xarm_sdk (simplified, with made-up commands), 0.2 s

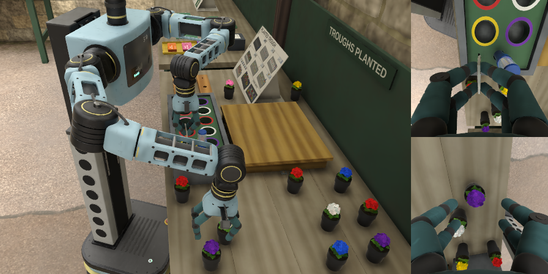R 494 -424 150, -13 -5 -99, -93 -35 14, 62, tips 19 -39 131, 19 39 131, -19 39 131, -19 -39 131. L 310 -89 206, 1 0 -100, 92 40 1, 0, tips 18 6 130, 19 -8 130, -19 -7 131, -19 7 131. Base. Camera 620 -992 862, -21 78 -59, 96 28 2
right.set_servo_cartesian([494.3, -424.3, 150.0, 172.1, -0.2, -69.2])
right.set_gripper_position(473)
right.move_thumb(18.6, -39.0, 130.8)
right.move_index(18.6, 39.4, 131.0)
right.move_middle(-18.6, 38.9, 131.0)
right.move_ring(-18.6, -39.0, 131.0)
left.set_servo_cartesian([309.7, -89.1, 206.1, 179.4, 0.2, 113.5])
left.set_gripper_position(0)
left.move_thumb(18.5, 5.8, 130.0)
left.move_index(18.6, -8.0, 130.3)
left.move_middle(-18.6, -7.0, 130.6)
left.move_ring(-18.6, 6.7, 130.7)
base.move(0.0, 0.0, 0.0)

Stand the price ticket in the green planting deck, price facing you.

right.set_servo_cartesian([494.4, -424.1, 150.1, 172.1, -0.3, -69.2])
right.move_thumb(18.6, -38.5, 130.2)
right.move_index(18.6, 38.6, 131.2)
right.move_middle(-18.6, 38.3, 131.2)
right.move_ring(-18.6, -38.3, 131.2)
left.set_servo_cartesian([309.0, -88.8, 197.6, 181.0, 0.5, 111.5])
left.move_thumb(18.4, -11.3, 120.9)
left.move_index(18.6, 19.8, 112.2)
left.move_middle(-18.6, 22.1, 111.3)
left.move_ring(-18.6, -22.4, 111.5)
base.move(0.0, -0.3, 0.0)
